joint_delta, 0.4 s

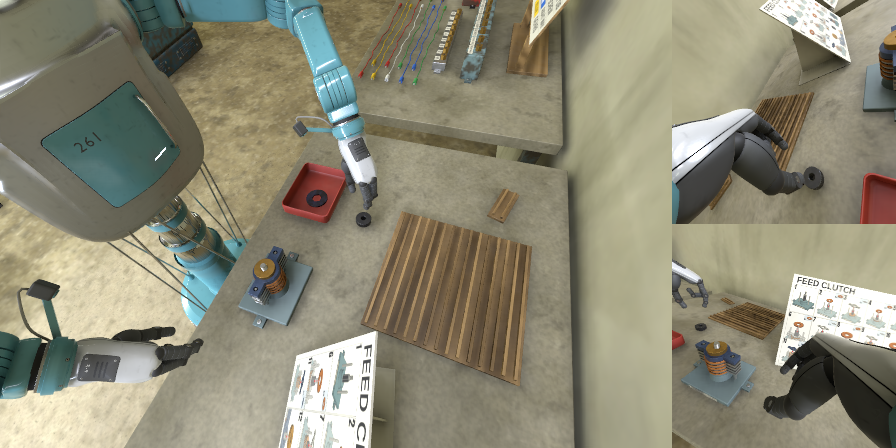R joints 76 72 -88 114 77 -31 45, 470 -227 150, -7 50 -86, 99 16 2, 25, tips 15 19 124, 15 75 125, 6 43 74. L joints 87 42 -98 86 74 -40 21, 583 184 113, -1 -2 -100, -86 51 -1, 26, tips 15 -18 124, 15 -75 126, 7 -44 74. Torso joints 372. Base. Camera 784 -185 638, -33 45 -83, 87 49 -9

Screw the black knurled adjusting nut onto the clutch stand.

R502504502500512498489500t500500500i500500500m500500500 L499502501489511502468501t500500500i500500500m500500499 B500500500
